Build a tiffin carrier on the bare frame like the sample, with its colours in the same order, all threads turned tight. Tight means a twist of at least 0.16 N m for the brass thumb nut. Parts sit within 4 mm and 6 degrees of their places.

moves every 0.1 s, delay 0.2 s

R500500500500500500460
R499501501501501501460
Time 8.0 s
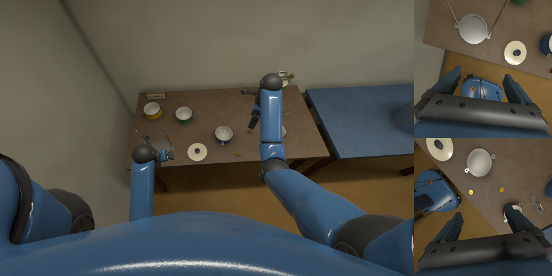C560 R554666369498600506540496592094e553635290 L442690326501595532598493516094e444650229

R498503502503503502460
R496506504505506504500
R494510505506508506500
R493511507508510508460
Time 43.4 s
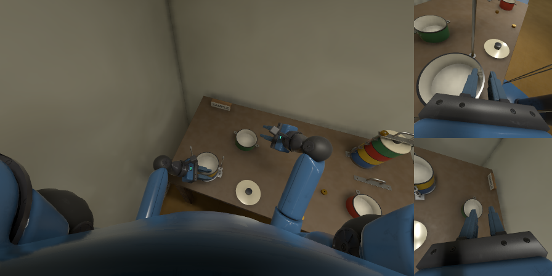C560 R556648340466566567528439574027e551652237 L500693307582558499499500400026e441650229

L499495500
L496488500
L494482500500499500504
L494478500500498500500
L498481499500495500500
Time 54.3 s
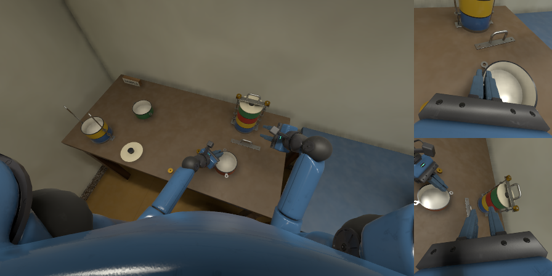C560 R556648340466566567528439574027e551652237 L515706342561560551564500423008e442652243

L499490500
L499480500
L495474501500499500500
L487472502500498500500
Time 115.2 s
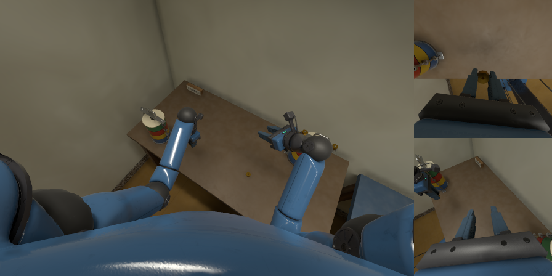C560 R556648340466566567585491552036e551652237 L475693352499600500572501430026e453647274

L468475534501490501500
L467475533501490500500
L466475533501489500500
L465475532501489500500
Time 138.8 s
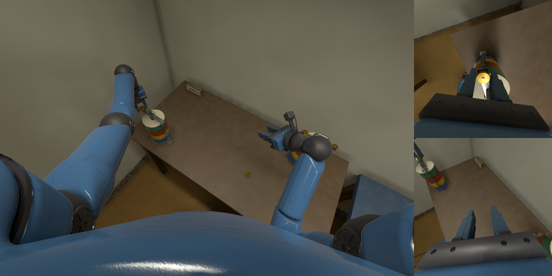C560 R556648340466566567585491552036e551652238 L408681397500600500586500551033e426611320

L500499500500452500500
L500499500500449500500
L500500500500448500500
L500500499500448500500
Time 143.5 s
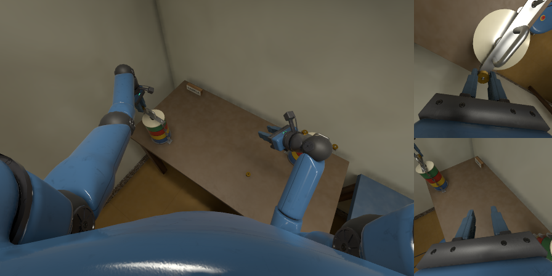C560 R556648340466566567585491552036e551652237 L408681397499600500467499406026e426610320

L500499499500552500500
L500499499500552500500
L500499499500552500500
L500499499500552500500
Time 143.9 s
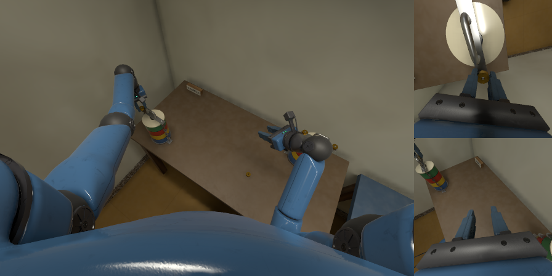C560 R556648340466566567585491552036e551652237 L408681397500600500410500457026e426611320

L500499499500551500500
L500499499500552500500
L500499499499552500500
L500499499499552500500
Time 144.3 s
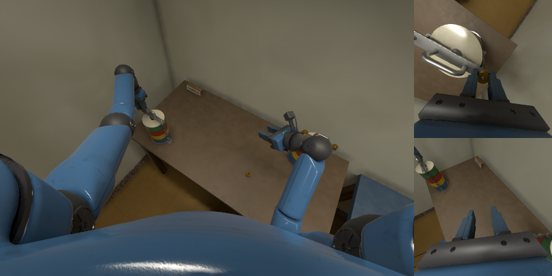C560 R556648340466566567585491552036e551652237 L408681397499600500406499534026e426611320

L500499499500552499500
L500499499500552499500
L500499499500551500500
L500499499500551500500
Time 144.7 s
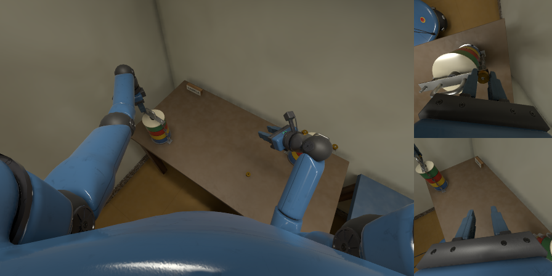C560 R556648340466566567585491552036e551652237 L408681397500600500459500591026e426611320

L500499500499552500500
L500499500499552500500
L500499500500550500500
L500499500500543500500
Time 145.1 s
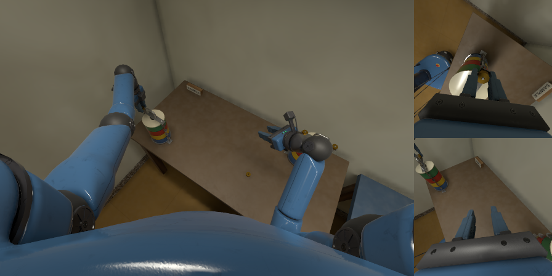C560 R556648340466566567585491552036e551652237 L408681397500600500536500593026e426610320

L500499500500533500510
L500499500500519500507
hold
hold
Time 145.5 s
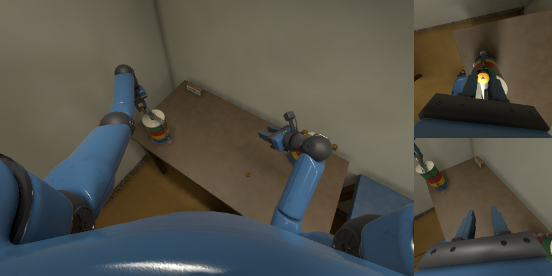C560 R556648340466566567585491552036e551652237 L408681397500600500585500553026e426610320

L500499499500497500500
L500499499500486500500
L500500499500474500500
L500500500500461500500
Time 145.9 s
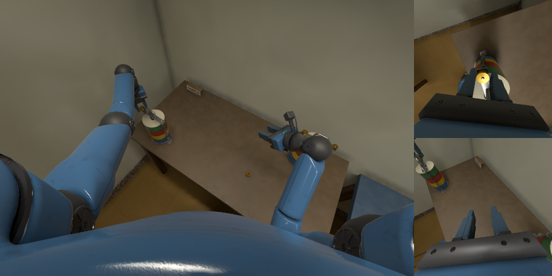C560 R556648340466566567585491552036e551652237 L408681397500600500587500549033e426611320

L500500500500452500500
L500500500500449500500
L500500500500449500500
L500499500500448500500
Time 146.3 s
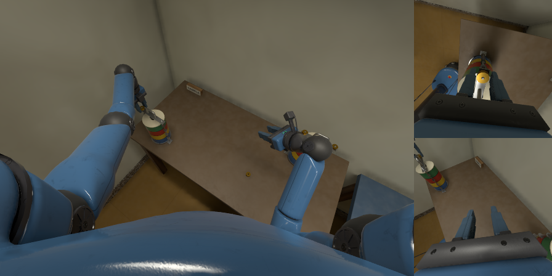C560 R556648340466566567585491552036e551652238 L408681397500600500548500588033e426610320

L500499500500448500500
L500500499500448500500
L500500499500448501500
L500500500500449501500
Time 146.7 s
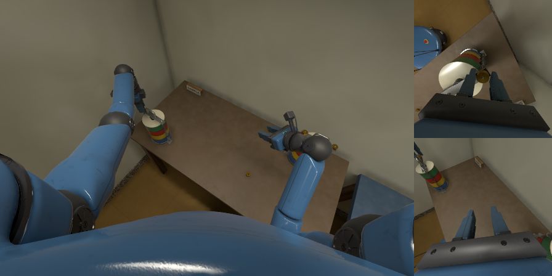C560 R556648340466566567585491552036e551652237 L408681397500600500471500596033e426610320

L500500500500449500500
L500499500500448500500
L500499500500448500500
L500500500500448500500
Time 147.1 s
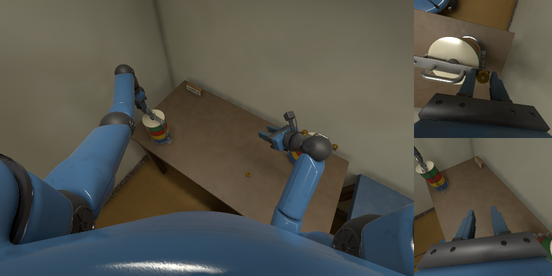C560 R556648340466566567585491552036e551652238 L408681397500600500412500547033e426610320

L500500499500448500500
L500499499500448500500
L500499500500448500500
L500500500500448500500
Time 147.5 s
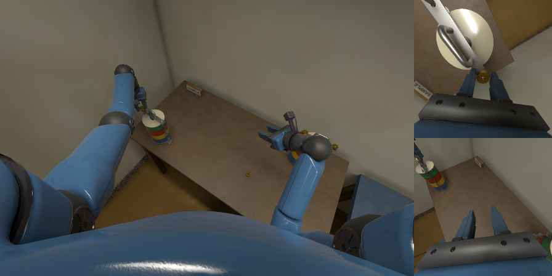C560 R556648340466566567585491552036e551652237 L408681397500600500405500469033e426610320

L500500500500449500500
L500499500500449501500
L500499500500448501500
L500500500500448500500
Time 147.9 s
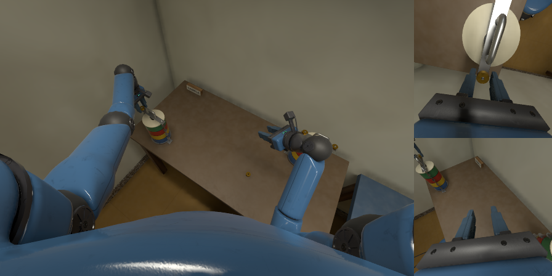C560 R556648340466566567585491552036e551652238 L408681397500600499455500411033e426610320

L500500500501448500500
L500499500501448500500
L500500499500450500500
L500500499500457500500
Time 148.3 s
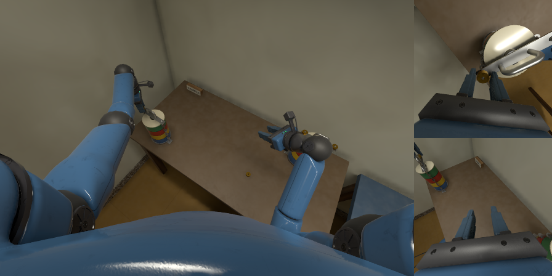C560 R556648340466566567585491552036e551652237 L408681397500600500532500405033e426610320

L500500500500467500500
L500500500500482500500
L500499500500494500500
hold
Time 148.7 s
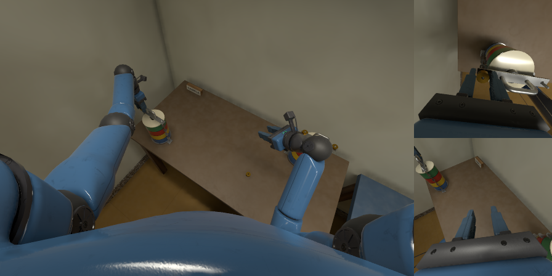C560 R556648340466566567585491552036e551652238 L408681397500600500583500444033e426611320

L500500500500500500467
hold
hold
hold
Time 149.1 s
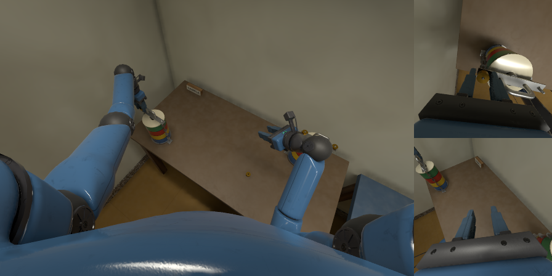C560 R556648340466566567585491552036e551652238 L408681397500600500586500449033e426611320

hold
hold
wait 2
L500499500500513500500
L500499500500528500500
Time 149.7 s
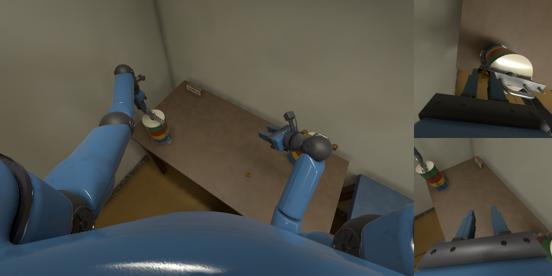C560 R556648340466566567585491552036e551652238 L408681397500600500586500449024e426610320

L500499500500540500500
L500499500500548500500
L500499500500551500500
L500499500500552500500
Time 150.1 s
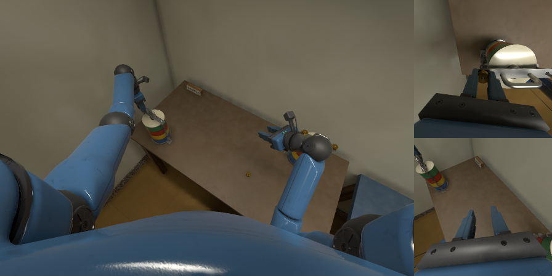C560 R556648340466566567585491552036e551652237 L408681397500600500561500421024e426610320

L500499500500552500500
L500499500500551500500
L500499500500551500500
L500499499500552500500
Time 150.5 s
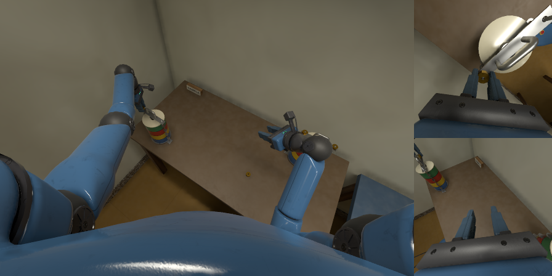C560 R556648340466566567585491552036e551652237 L408681397500600500487500401024e426610320

L500499499500552500500
L500499499499552499500
L500500500499552500500
L500500500500550500500
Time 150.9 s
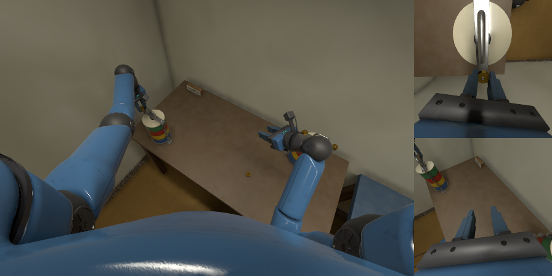C560 R556648340466566567585491552036e551652237 L408681397499600500420500440024e426611320

L500499500500543500500
L500499499500533500500
L500499499500518500500
L500499499500506500500
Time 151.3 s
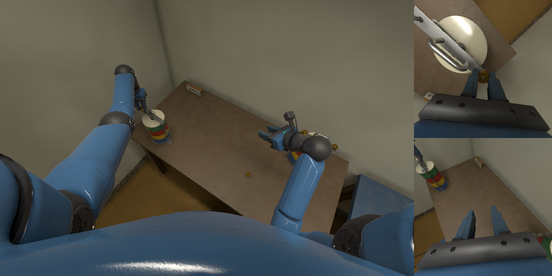C560 R556648340466566567585491552036e551652238 L408681397500600500400500509024e426610320

hold
hold
L500499500500512500500
L500499500500525500500
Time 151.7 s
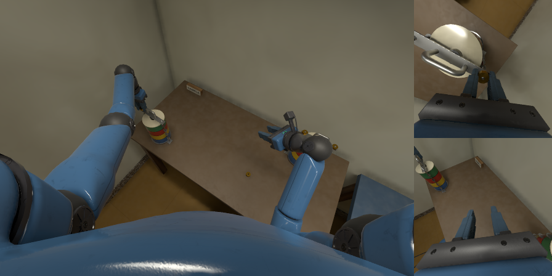C560 R556648340466566567585491552036e551652237 L408681397500600500403500525024e426611320

L500499500500527500500
L500499500500525500500
L500499499500522500500
L500499499500519500500
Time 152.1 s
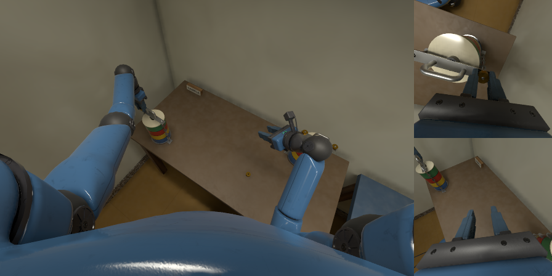C560 R556648340466566567585491552036e551652237 L408681397500600500414500552024e426611320

L500499499500516500500
L500499499500514500500
L500499500500513500500
L500499500499512500500
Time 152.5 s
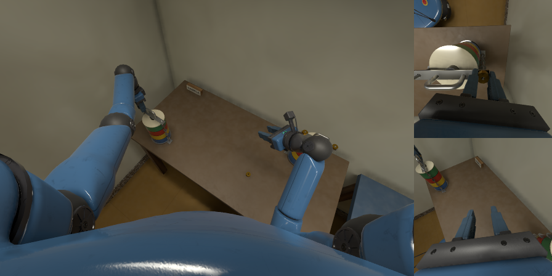C560 R556648340466566567585491552036e551652237 L408681397499600500433500575024e426611320

L500499500500511500500
L500499500500510499500
L500499499500508499500
L500499499500507500500
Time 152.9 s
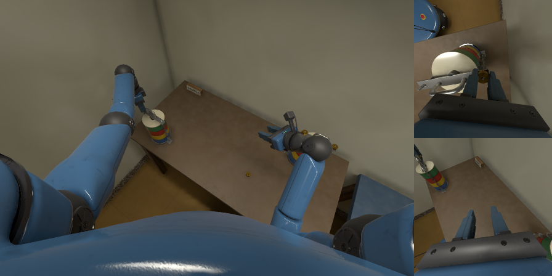C560 R556648340466566567585491552036e551652238 L408681397499600500448500585024e426611320

hold
L500499499500502500500
hold
hold
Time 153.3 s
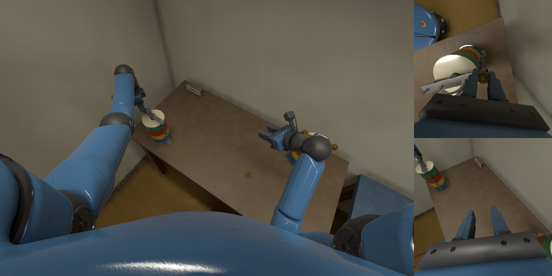C560 R556648340466566567585491552036e551652237 L408681397500600500456500590024e426611320

L500499499500503500500
L500499499500505500500
L500499499500506500500
L500499499500506500500
hold
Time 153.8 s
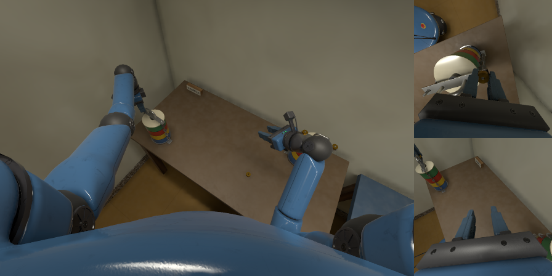C560 R556648340466566567585491552036e551652237 L408681397500600500459500591024e426611320

hold
L500499499500503500500
L500499499500506500500
L500499499500506500500
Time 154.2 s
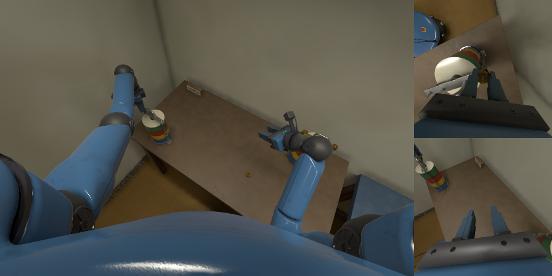C560 R556648340466566567585491552036e551652237 L408681397500600500463500593024e426611320

L500499499500506500500
hold
hold
hold
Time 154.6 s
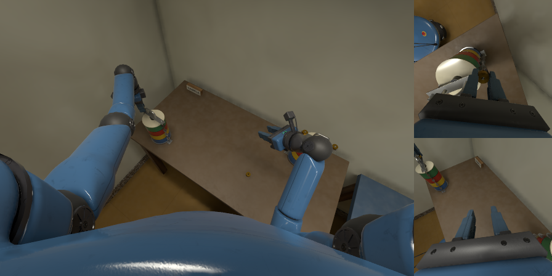C560 R556648340466566567585491552036e551652237 L408681397500600500470500595024e426611320

L499499499500501500510
L499499499500501500509
hold
hold
L500495500
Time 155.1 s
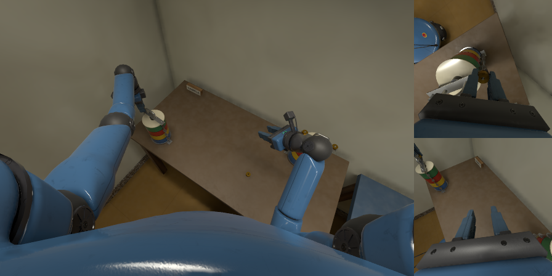C560 R556648340466566567585491552036e551652237 L408681397500600500471500596031e426611320

L500487500
L501478500500499500517
L503471499
L513470497499496500500
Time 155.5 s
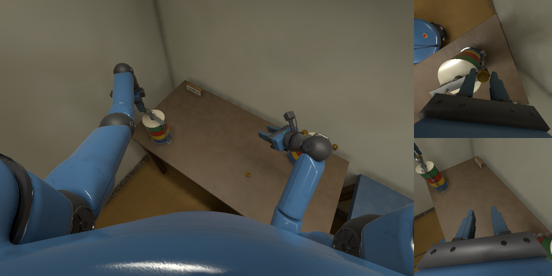C560 R556648340466566567585491552036e551652237 L408679397500600500472500596033e426611320

L528476493497490499500
L540486489497486499500
L546495486498485499500
L547504483498485500500
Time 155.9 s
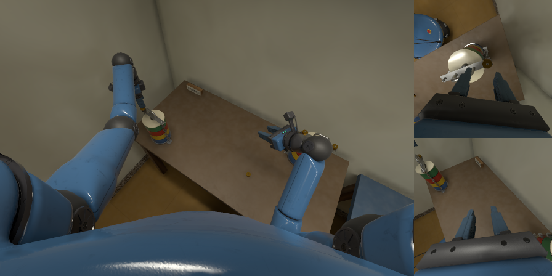C560 R556648340466566567585491552036e551652238 L415667396501600498464502593050e430614318

L544513481499485500500
L541520480500486500500
L538525478501487500500
L535528478501487500500
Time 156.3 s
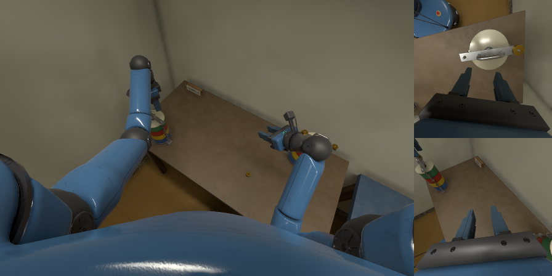C560 R556648340466566567585491552036e551652237 L434668388501600497443503582050e439623312

L533531477501488500500
L532532477500488500500
L530534476500488500500
L528534476501488501500
